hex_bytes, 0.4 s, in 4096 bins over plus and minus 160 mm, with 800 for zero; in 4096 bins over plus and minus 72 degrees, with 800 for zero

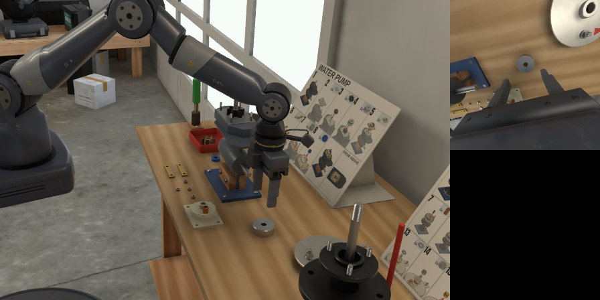R 116 596 1017, -2 100 1, 37 1 -93, 66. Base. Camera 700, 2 43 90, 100 -4 0

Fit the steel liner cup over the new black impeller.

82382DAA47F57FB850659800800800
